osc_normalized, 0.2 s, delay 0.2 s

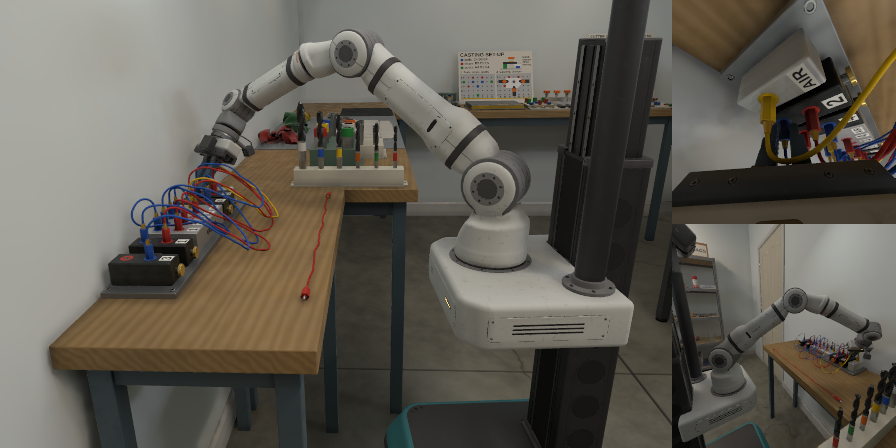R 706 -259 78, 42 48 -77, -76 64 -1, 13. Base. Camera 397 1028 411, -2 -94 -33, -100 3 -2

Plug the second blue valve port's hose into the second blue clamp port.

[0.000, -0.002, 0.033, 0.017, -0.014, -0.001, 1.00, 0.000, 0.000, 0.000]
